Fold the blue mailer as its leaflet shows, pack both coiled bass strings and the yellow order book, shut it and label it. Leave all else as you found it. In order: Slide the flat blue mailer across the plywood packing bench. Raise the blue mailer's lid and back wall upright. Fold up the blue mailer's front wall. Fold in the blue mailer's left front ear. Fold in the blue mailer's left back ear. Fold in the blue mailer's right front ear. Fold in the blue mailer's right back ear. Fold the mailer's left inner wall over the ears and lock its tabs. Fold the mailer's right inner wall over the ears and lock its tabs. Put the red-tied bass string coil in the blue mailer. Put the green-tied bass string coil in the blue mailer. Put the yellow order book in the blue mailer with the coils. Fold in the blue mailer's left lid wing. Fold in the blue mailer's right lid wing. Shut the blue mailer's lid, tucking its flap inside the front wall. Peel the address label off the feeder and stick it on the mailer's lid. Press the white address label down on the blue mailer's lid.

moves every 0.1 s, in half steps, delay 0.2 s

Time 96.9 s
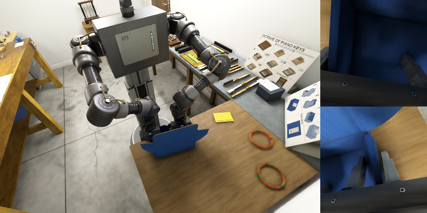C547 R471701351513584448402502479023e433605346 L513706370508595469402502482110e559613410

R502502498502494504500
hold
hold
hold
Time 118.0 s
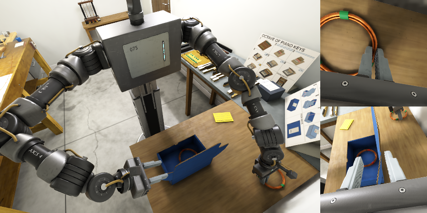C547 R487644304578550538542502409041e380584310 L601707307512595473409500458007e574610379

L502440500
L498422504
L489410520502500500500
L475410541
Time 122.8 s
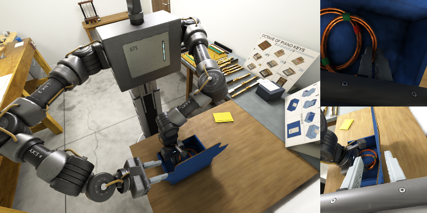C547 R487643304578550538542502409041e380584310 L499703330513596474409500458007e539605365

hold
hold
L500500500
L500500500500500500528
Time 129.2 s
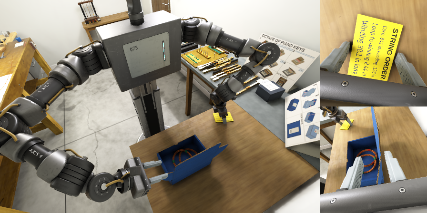C547 R487643304578550538542502409041e380584310 L582707407529596501500501400083e611604415

L500500500500500500492
hold
hold
hold
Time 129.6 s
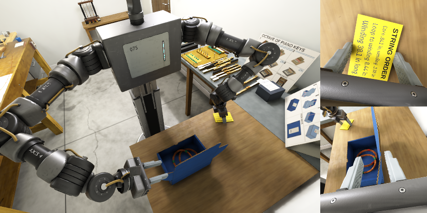C547 R487643304578550538542502409041e380584310 L582707407529596501500501400075e611604415

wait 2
L500486500
L500468500
L498442496498504500500
L492426488500512500500
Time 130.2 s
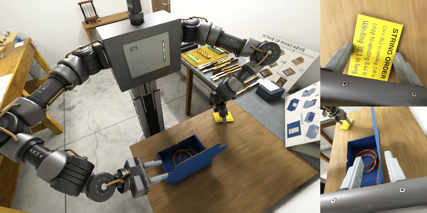C547 R488643304578550538542502409041e380584310 L582704406529596501500500400075e611602414

L477434463500532500500
L464454437500552500500
L457468422500564500500e472476451
L455474420500568500500e477474457
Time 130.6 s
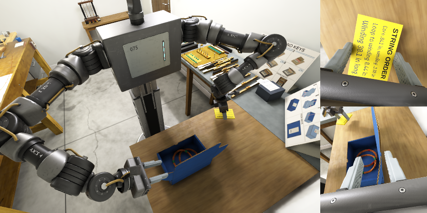C547 R487643304578550538542502409041e380584310 L578692399528596494479500402075e610594409

L455476422500568500500e481478467
L453476422500568500500
L447476420500566500500
L437476416500564502500
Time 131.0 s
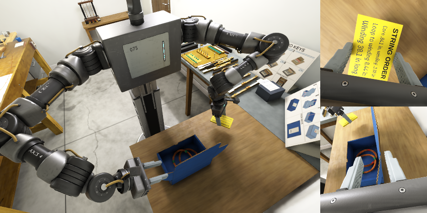C547 R487643304578550538542502409041e380584310 L569686383523596482435501424075e605589401

L425480413500552502500
L417486417498540500500
L409492425498524500500
L402496431e409498421
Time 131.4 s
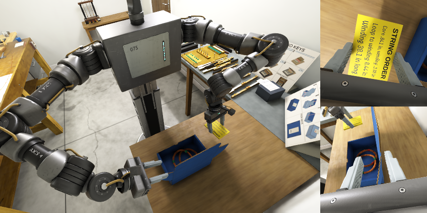C547 R488643304578550538542502409041e380584310 L554682366514596475412500453075e598587392

L400498436e395484418
L400498436500500500500e391476424
L402500437e396488438
L402500437e400500450
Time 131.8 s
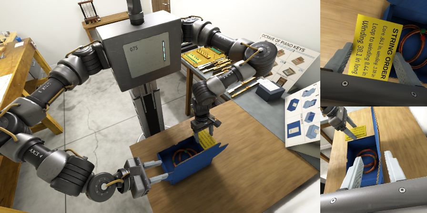C547 R487643304578550538542502409041e380584310 L534682352513596474410500457075e577585375

L404500439e405504459
L408498441e409504467
L430500456e431504478
L453500470
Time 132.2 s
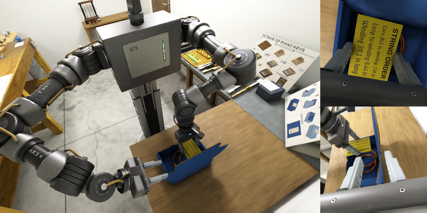C547 R487643304578550538542502409041e380584310 L514682339513596474410500457075e557585366

L479498485
L494498496
hold
hold
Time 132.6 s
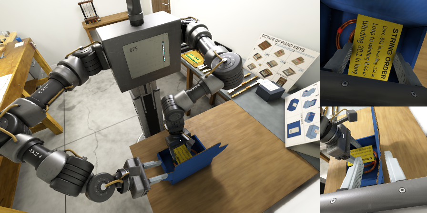C547 R487643304578550538542502409041e380584310 L507682334513596474410500457075e550586364

L500512500500500498500
L500528500502500494500
L500548500504502490500
L500562502504502488500
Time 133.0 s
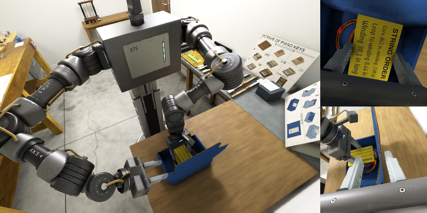C547 R487643304578550538542502409041e380584310 L507685334514596475410502457075e548588364

L498562502504500488500
L500552502504500490500
L500536500502500494500
L500524500
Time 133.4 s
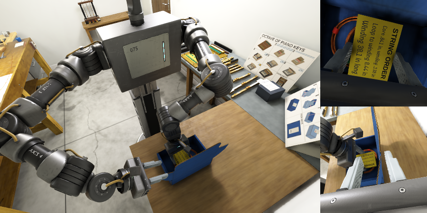C547 R487643304578550538542502409041e380584310 L507697334522595478410511458075e540597364

L502518500
L502516502
L500510500
L500504500
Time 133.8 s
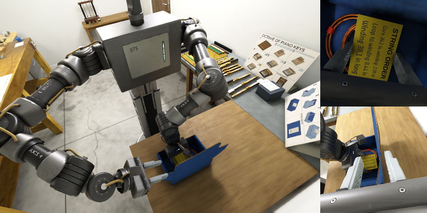C547 R487643304578550538542502409041e380584310 L508702334522595478410512458075e539600364

hold
hold
R500500500500500500495 L500502502502500500510
hold
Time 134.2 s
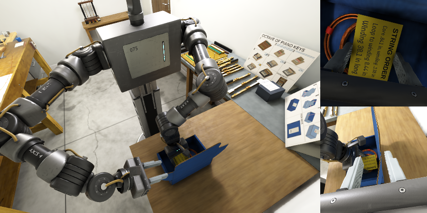C547 R487643304578550538542502409041e380584310 L507702334523595478410512458075e539601364

L500500500
hold
hold
hold
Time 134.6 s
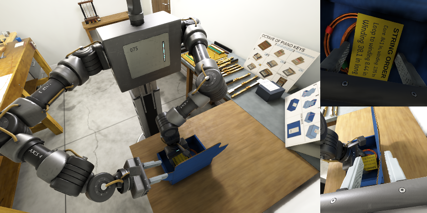C547 R487643304578550538542502409041e380584311 L507702334523595479410512458085e538601364

hold
hold
L500498500
L500484502
L500464502
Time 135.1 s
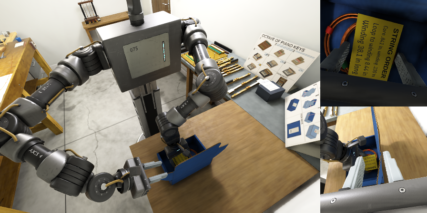C547 R487643304578550538542502409036e380584311 L507702334523595479410512458085e538601364

L500432504
L502410508500498504500
L511410522501488520500e570422504
L527426539503476540500e625436524
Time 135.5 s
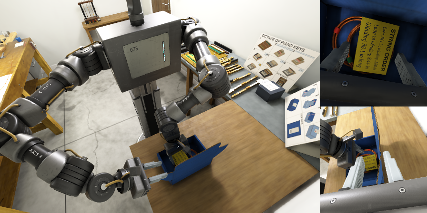C547 R487643303578550538542502409036e380584310 L507689335522595478410511458085e542592363

L542452554506464560500e688480559
L552478562507458572500
L556490560509454576500
L556490554511454576500
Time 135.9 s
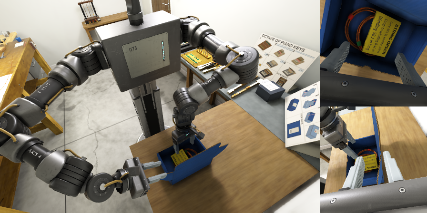C547 R487643303578550538542502409036e380584310 L514678345490598482423481439085e575587374

L556486544515452577500
L561484534519452575500
L565482522525452573500
L570482512531452573500
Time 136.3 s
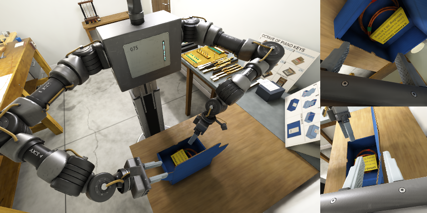C547 R487643304578550538542502409036e380584310 L526675354447583481465458416085e607600407

L572480501536454571500
R502502498 L574480495538456569500e521532581
R510506496504500502500 L576478491540456569500
R524512495510500504500 L577480485538458565500
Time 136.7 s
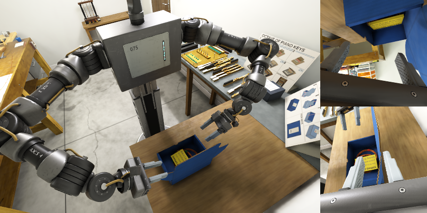C547 R488644304578550537542502409036e380584310 L541671355419553475514476404085e616608429

R540520501512500506500 L575486463532466553500
R552530508510500504500 L568496436523476537500
R554532514 L557504416511488520500
R549534520 L543510407
